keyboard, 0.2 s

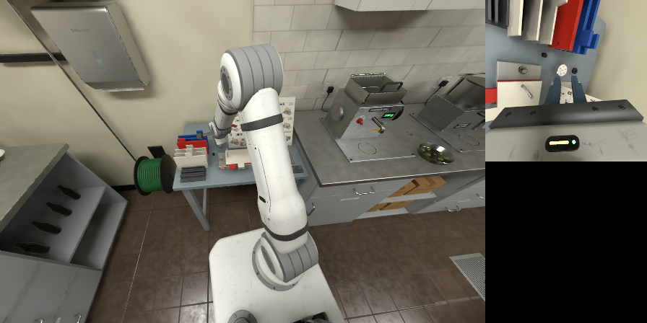R -146 588 654, -27 77 57, -37 -63 68, 19. Base. Camera 1620, 0 77 64, 100 0 0

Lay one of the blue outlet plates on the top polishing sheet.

> a3 r1 w6 k2 e2
